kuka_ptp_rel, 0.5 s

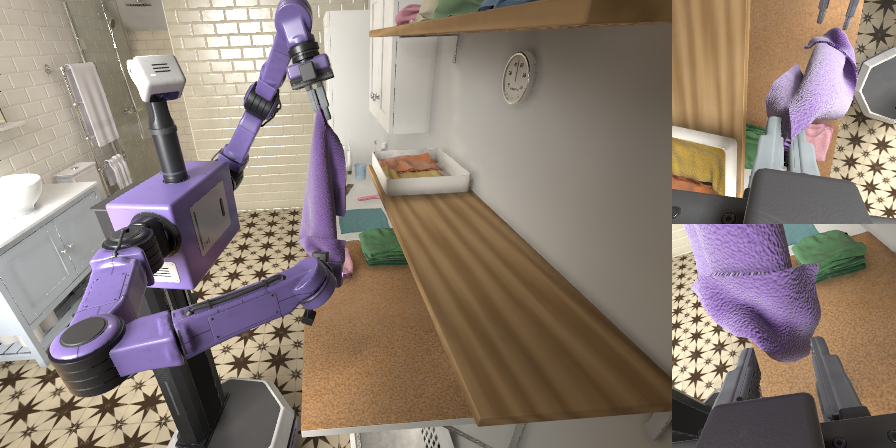R joints 92 71 90 108 -14 -69 -50, 474 -147 1165, -1 88 -47, 100 1 0, 46. L joints 146 4 83 49 77 136 94, 462 1 1491, 28 -12 -95, -96 -9 -27, 7. Torso joints 836. Base. Camera 597 -817 1647, -12 87 -47, 99 12 -3

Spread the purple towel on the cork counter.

R: PTP_REL {A1 -3.57, A2 4.27, A3 3.09, A4 -3.84, A5 7.56, A6 -7.12, A7 -4.23}
R: GRIP(46.1)
L: PTP_REL {A1 -0.02, A2 -0.17, A3 -0.11, A4 -0.31, A5 -0.02, A6 0.08, A7 -0.22}
L: GRIP(4.3)
